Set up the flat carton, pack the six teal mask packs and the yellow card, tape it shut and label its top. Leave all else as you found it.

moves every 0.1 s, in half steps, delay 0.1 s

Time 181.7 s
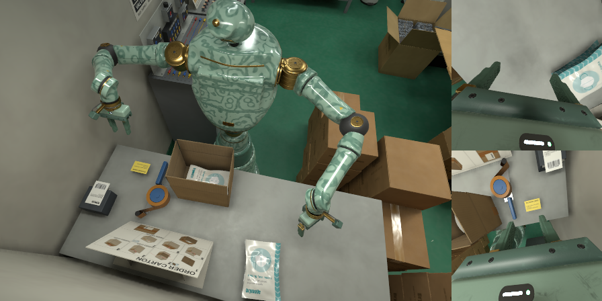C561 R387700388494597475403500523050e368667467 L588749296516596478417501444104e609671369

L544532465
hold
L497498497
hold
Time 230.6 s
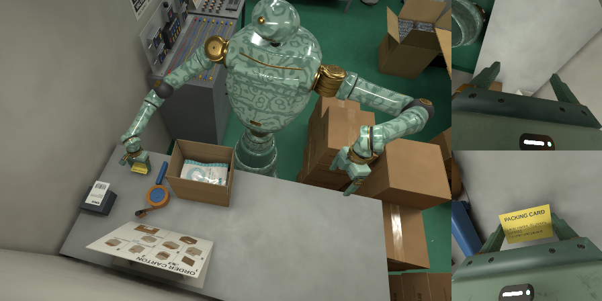C561 R380781382494597477403500523089e422702450 L600700329490597476512477403104e665663379

R500472500
R500440500
R500420500
R500440503
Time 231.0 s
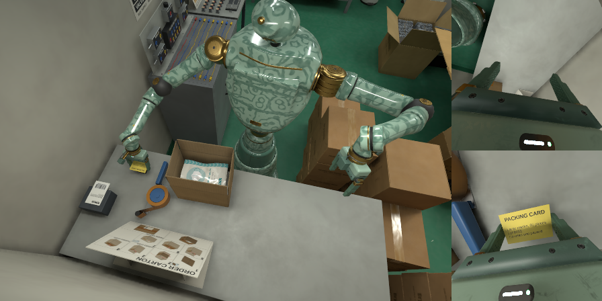C561 R380775382494597477403500523089e420699453 L600700329490597476512477403104e665663379

R500476500
hold
R500500500
hold
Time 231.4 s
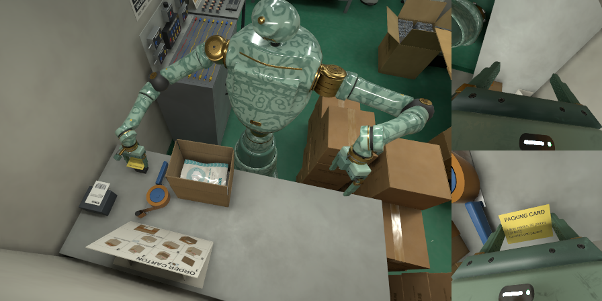C561 R380768382495597477403500523089e418696456 L600700329490597476512477403104e665663379

R503492497
R517464478
R531434458
R543416452500498500500
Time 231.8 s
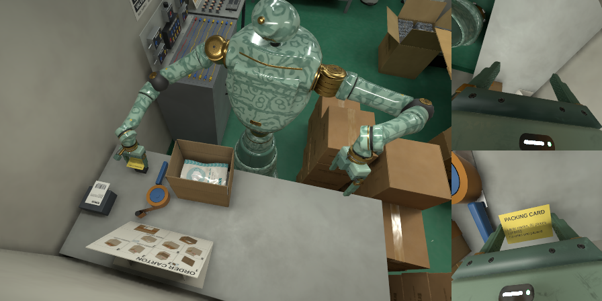C561 R382765381494597477403500523089e417695456 L600700329490597476512477403104e665663379

R547412457
R550410465500498500500
R551410469500498500500
R555410474
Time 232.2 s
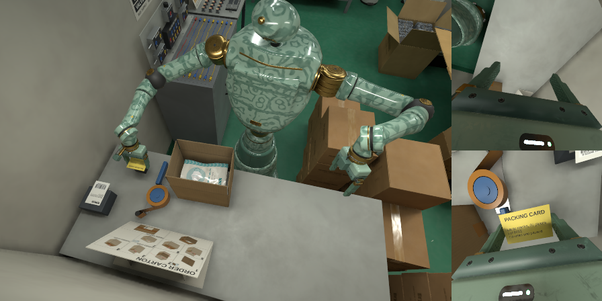C561 R391747371494597477403499522089e416688453 L600700329490597476512477403104e665663379

R560412478
R565414481500498500500
R568418484500496497500
R574424486
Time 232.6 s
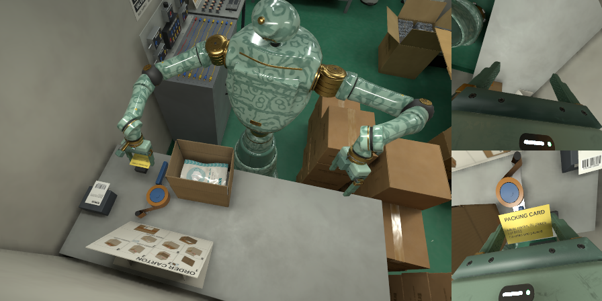C561 R403729367494597476402499522089e414681451 L600700329490597476512477403104e665663379

R579428489
R588434489500498500500
R593444489
R598456491501496499500e512490463
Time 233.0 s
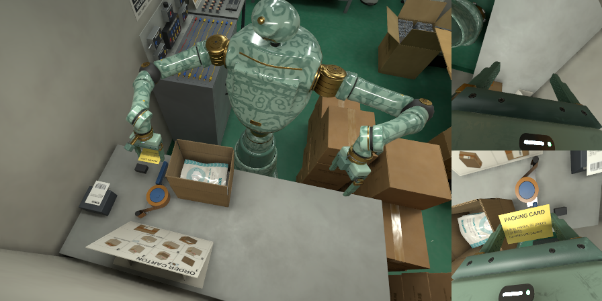C561 R420714364494597476402499520089e414676447 L600700329490597476512477403104e665663379

R603466491
R605478490
R606490488500498500500
R608500487
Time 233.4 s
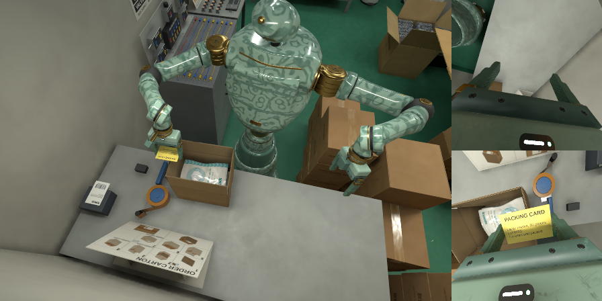C561 R441706362495597476402499519089e417674439 L600700329490597476512477403104e665663379

R608508484500498497500
R605518484500498497500e534502444
R596530484e534506449
R561562491500498500500e521520473
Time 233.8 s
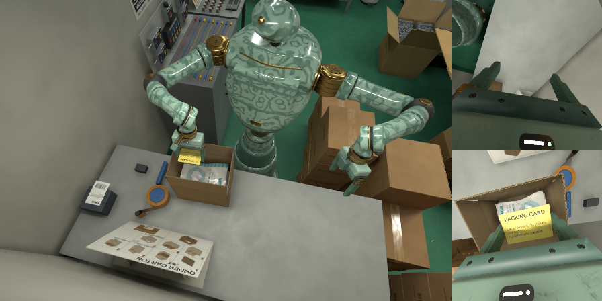C561 R463708359496597477402500518089e424674427 L600700329490597476512477403104e665663379

R524596496e507546501
R501614501e501560516
R497618503e500552517
R499618501e503550517
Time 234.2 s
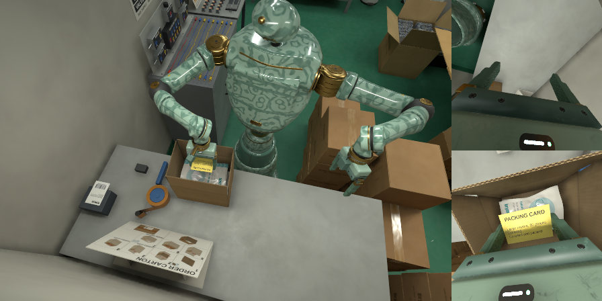C561 R471725357496597477401500517089e427682425 L600700329490597476512477403104e665663379

R499612501
R499586501
R496558501e503524509
R496534501e500506503
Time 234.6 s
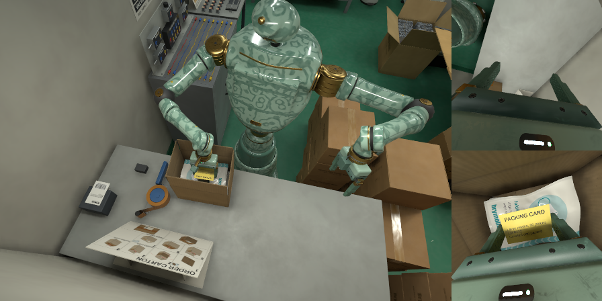C561 R471748357496597477401500517089e429692427 L600700329490597476512477403104e665663379

R499520501500500500515e499498501
hold
hold
R499500501
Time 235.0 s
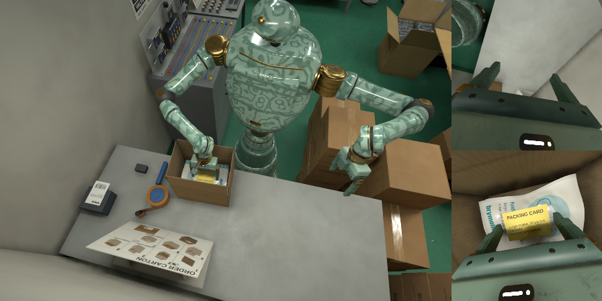C561 R471753357496597477401500517104e429692427 L600700329490597476512477403104e665663379

hold
hold
hold
hold
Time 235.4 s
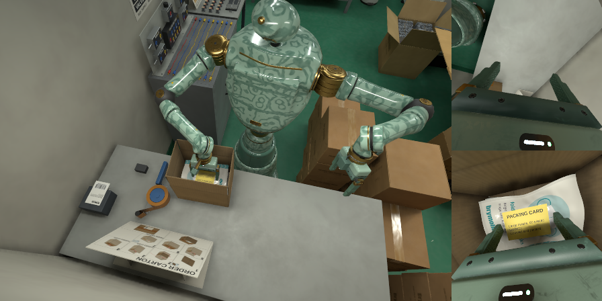C561 R471753358496597477401500517104e429692427 L600700329490597476512477403104e665663379

hold
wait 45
R499500499
hold
hold
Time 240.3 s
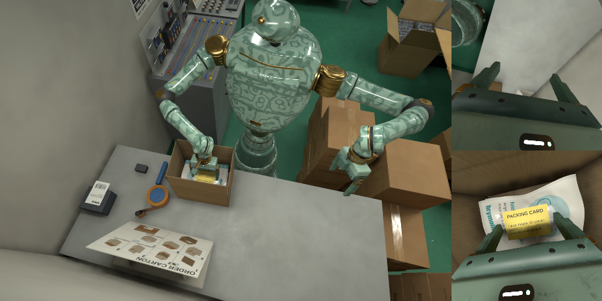C561 R471753357496597477401500517104e429692427 L600700329490597476512477403104e665663379

hold
hold
R500486500 L455514508504506518460
R500466500 L411528515507512538460
R500432500 L390532519510514547460
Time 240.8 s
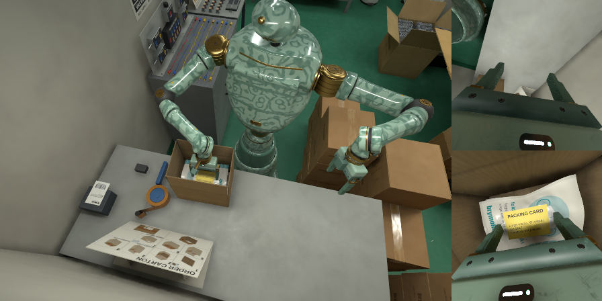C561 R471750357496597477401500517104e428691427 L591703330477595479510481402064e665663378

R501402501 L388528520510512547460
R501384501 L388526520508512545460
R499382501500500500500 L390526519507512544477
R499382501 L390526519507512541500
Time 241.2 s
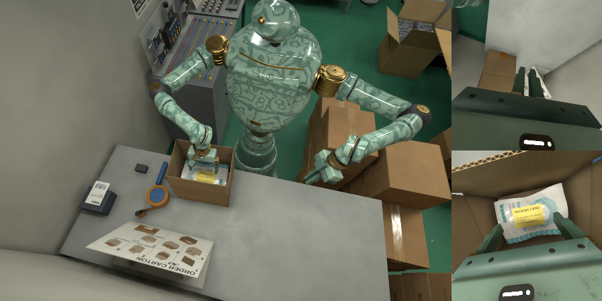C561 R471731357496597476401500517104e426682426 L571709333451586487507489401000e662665375

R501388501500498497506 L392526519507512541500
R510418499497490477500 L392526519507512541500e466524463
R518452496493484456500 L392524519505510540500e461526460
R520470497491482445500 L392524519505510537500e448532456
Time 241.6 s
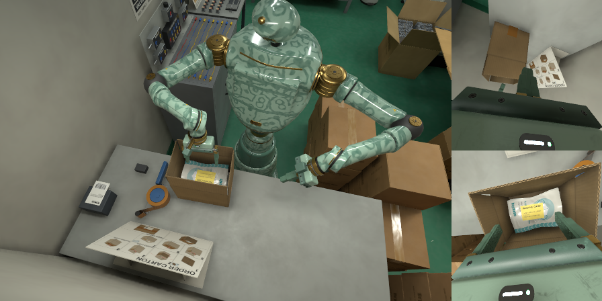C561 R473710357512596474402515510110e423673428 L546715337426567497500495400000e653671365

R521470499488482442500 L392524519505510537500
R523464497488486439500 L394524517505510537500
R521460496489490441500 L397524518505508537500
R518458496491492439500 L398524516505508537500
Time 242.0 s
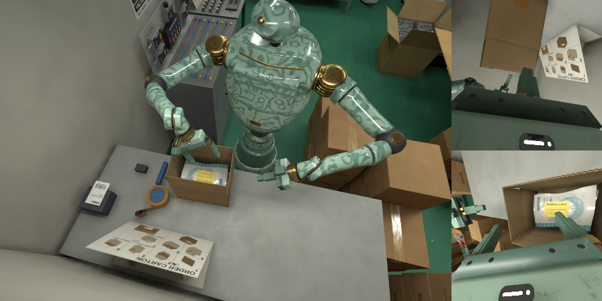C561 R477703356552580470416554498110e421683435 L523721341411546505493499400000e640682357

R516456496492494438500 L407522516505508534500
R510452496493498436500 L441514511503504523500
R507448493495502438500 L477504505501500510500
R503446492498504438500 L499498501
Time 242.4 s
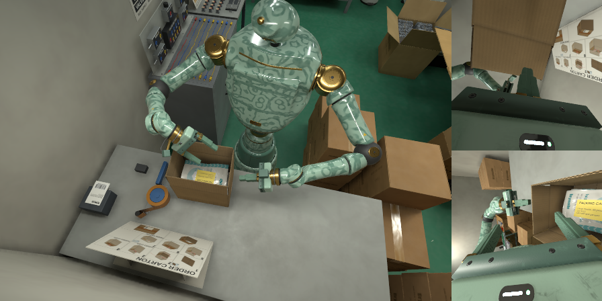C561 R479694355579552469443582493110e422691438 L510724343406531510490500401000e631694356

R500446489501506438500
R492448486503508438500 L500500500
R485448484506510438500e533556499
R479448481508512439500
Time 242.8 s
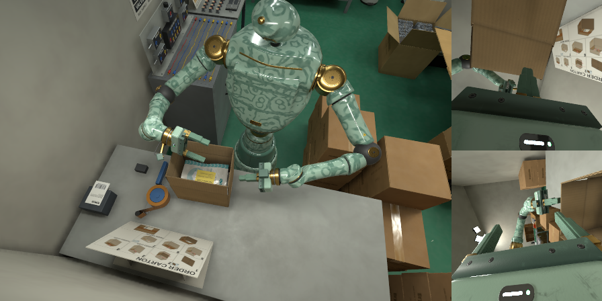C561 R478683353593515465483598496110e426701439 L510724343405531510490500401000e631695356

R476450481510514439500
R470456479515516441500
R463460477516518442500
R458464474520518444500
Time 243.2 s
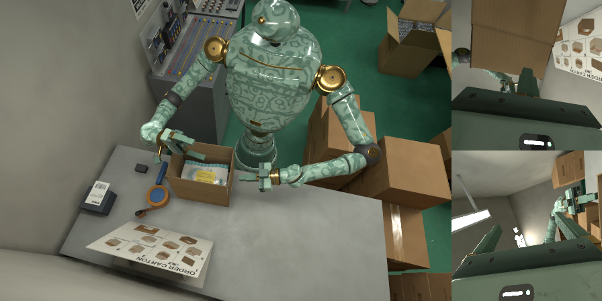C561 R472671348585476454530595505110e434713440 L510724343405531510490500401000e631695356

R455468474522520445500
R452476474524522448500
R446484474527522448500
R445492475529522449500
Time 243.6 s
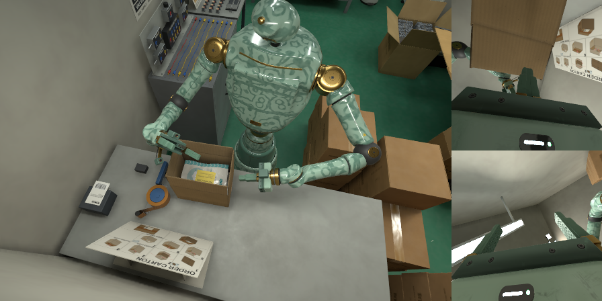C561 R462666342564457437564576514110e439719442 L510724343405531510490500401000e631695356

R445498475532524452500
R444506477536524454500
R445512478539524456500
R448520481540524461500
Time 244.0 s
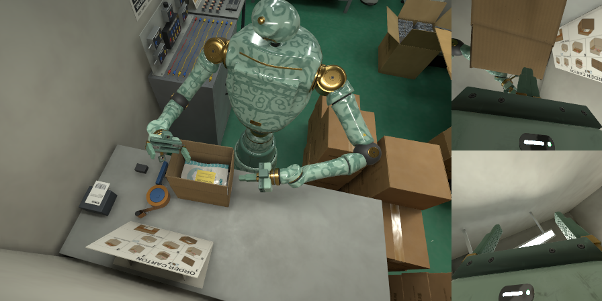C561 R450667337538459417587546517110e435719449 L510724343405531510490500401000e631695356

R455524485540522464500
R460526491538520468500
R460532494540518472500e413348535
R459540498543520475500
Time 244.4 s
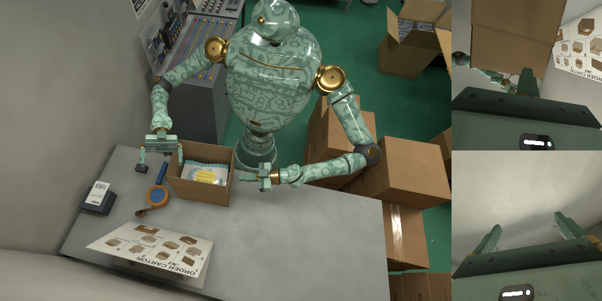C561 R443671334519474405596523514110e421702455 L510724343405531510490500401000e631695356

R462550501548520475500
R463554505553520476500
R470556510555520476500
R480558514558518479500
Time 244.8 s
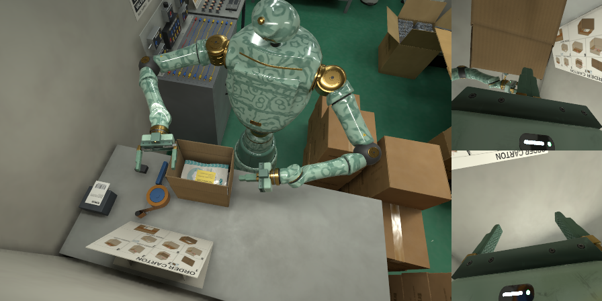C561 R435681335503506400600502503110e412677458 L510724343405531510490500401000e631695356

R490558518560516481500
R497556523560514484500
R501554527561512485500
R508550528561510488500
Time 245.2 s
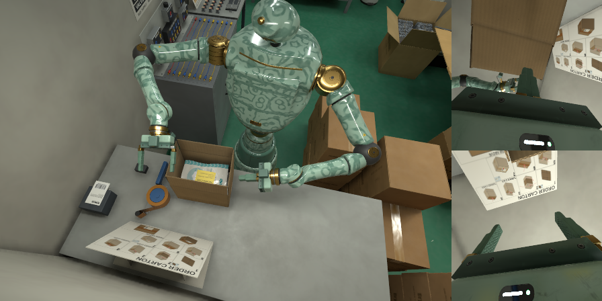C561 R432693339495545411599490490110e412660456 L510724343405531510490500401000e631695356

R514546531562510489500
R520540534562506492500
R527534536564504493500
R531528537562500495500
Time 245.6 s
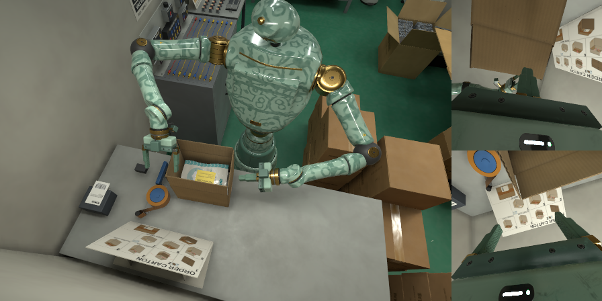C561 R435703346495579439597490480110e416648449 L510724343405531510490500401000e631695356

R535522536562498495500e540462432
R537512531562494498500e549464424
R539506529562490498500
R535500522548492498500
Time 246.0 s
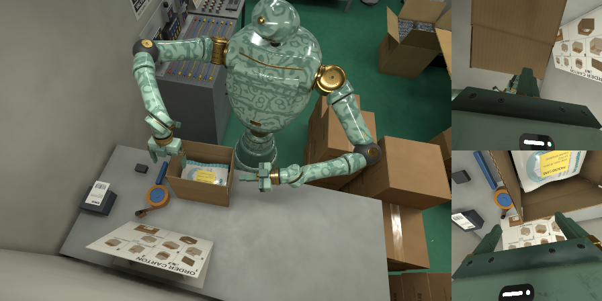C561 R441706353498598479598498480110e423640436 L510724343405531510490500401000e631695356

R521500510524496499500
hold
hold
hold
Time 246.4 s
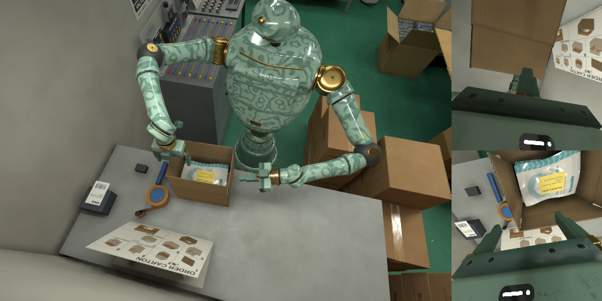C561 R445706355499600494599500483110e429638427 L510724343405531510490500401000e631695356

hold
hold
R501500499
hold
hold
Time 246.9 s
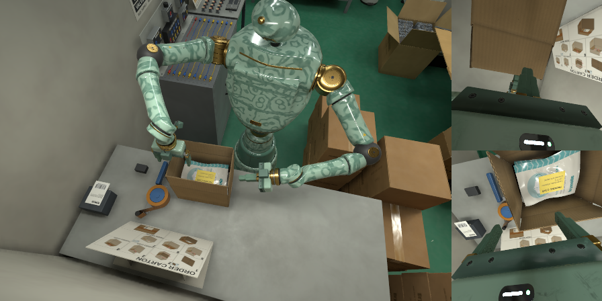C561 R445707355499600494598500483110e429638427 L510724343405531510490500401000e631695356

hold
R509502494500478497460
R517504489499456493460
R523506483497446491460
R523506480496444493470
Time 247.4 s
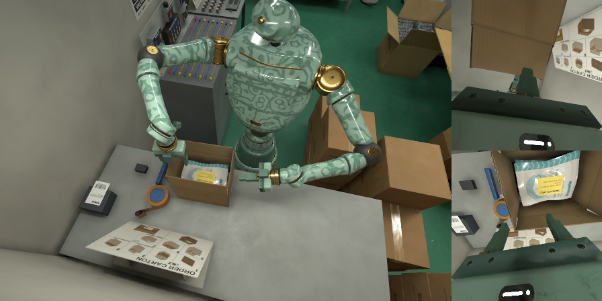C561 R447707353502600494600498498070e429641426 L510724343405531510490500401000e631695356

R526504480494444491500
R527502479493446493500
R528502478492446491500
R528504478490446493500
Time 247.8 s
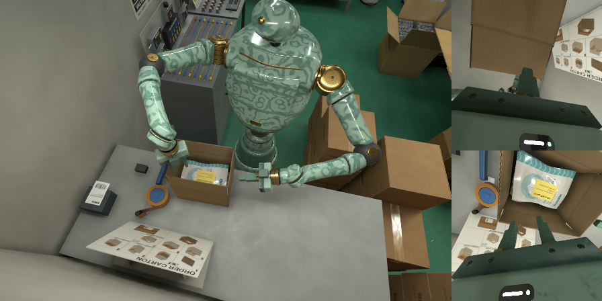C561 R452708349511599493592493537040e429647423 L510724343405531510490500401000e631695356

R526504478489446491500e507522485
R527504476487448493500
R527504476486448494500
R527506479486448494500
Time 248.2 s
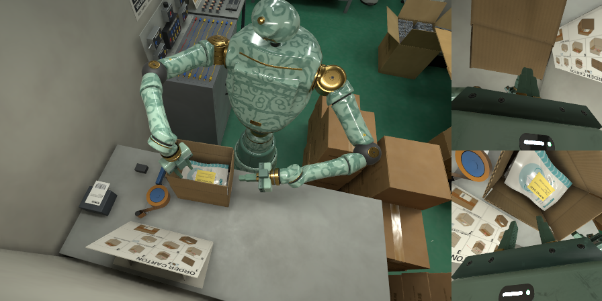C561 R457709344520598491570492571040e431652419 L510724343405531510490500401000e631695356

R524506479485446493500
R524506479483448494500
R523506480483448494500
R521510485483452494500
